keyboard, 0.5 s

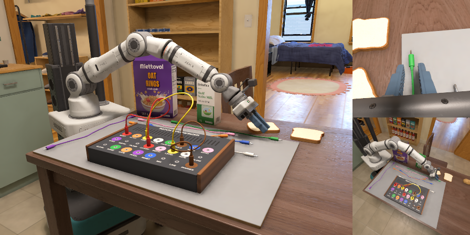R 303 341 927, 64 67 -38, -51 0 -86, 22. Base. Camera 392, -1 30 95, 100 3 0

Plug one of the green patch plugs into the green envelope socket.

> d21 f24 s13 l1
